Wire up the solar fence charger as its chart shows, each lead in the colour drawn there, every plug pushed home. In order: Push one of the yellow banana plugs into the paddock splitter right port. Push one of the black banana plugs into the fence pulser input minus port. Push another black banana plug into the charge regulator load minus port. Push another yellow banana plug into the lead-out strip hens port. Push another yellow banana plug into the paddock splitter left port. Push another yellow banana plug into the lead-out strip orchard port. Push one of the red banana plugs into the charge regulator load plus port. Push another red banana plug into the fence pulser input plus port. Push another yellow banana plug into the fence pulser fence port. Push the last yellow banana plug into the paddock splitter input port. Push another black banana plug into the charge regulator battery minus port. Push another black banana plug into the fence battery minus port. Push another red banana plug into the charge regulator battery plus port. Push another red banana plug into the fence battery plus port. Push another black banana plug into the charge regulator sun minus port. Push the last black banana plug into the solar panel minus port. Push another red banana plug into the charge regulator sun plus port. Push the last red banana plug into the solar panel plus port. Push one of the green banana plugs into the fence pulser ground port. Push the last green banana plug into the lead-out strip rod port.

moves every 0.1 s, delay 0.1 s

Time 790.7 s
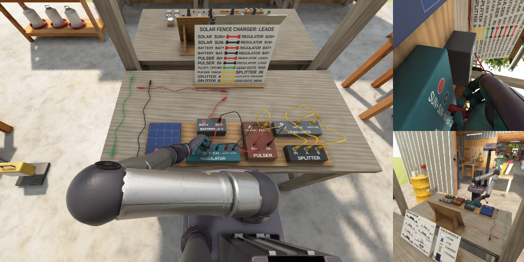C562 R515680327581557485520497598001t516536606i518558607m506545562r490543556l478542551e459572264 E500562

hold
R500504497t504518489i504482489
R501503497t501506497i501493497
R501501497t500499500i500501500
R502499497t501496501i500503500
Rt500494501i499504500
R503498498t501491501i499507500m500499505r500498504l501498502
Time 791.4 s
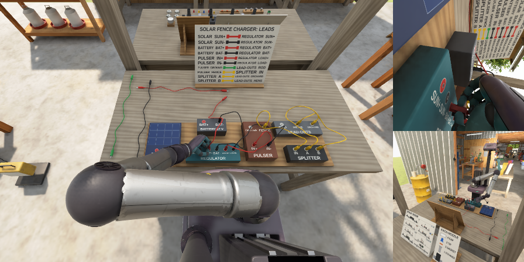C562 R515680326580558485520498598004t516534607i518561607m506545562r490543556l478542551e459572264 E500562

Ri499507500m500499506r500499504l501497503
R501499500t501497499m500501507r500498507l500499504
Rt501499499i500501500m500500506l500499503
Ri500499500m500500505r500500506
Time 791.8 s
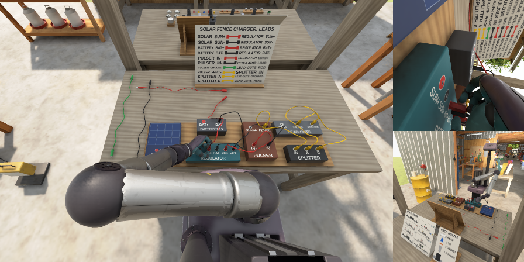C562 R516680326580557485520498598015t516527607i517569607m506544570r490541562l478540555e459572264 E500562

Rr500500505l501500502
Rm500500502r500500506l501500502
hold
Rl500500502
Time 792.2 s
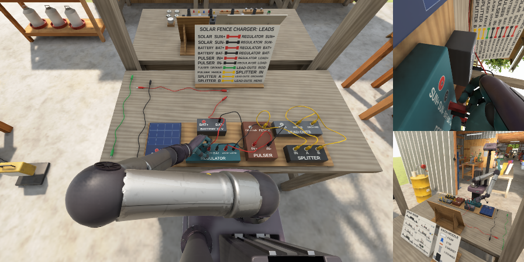C562 R516680326580557485520498598014t517527606i517568607m506544574r490540568l479539558e459572264 E500562

R502501500
Rr501500501
hold
Rr501500500
Rr500500498
hold
Rr499500498
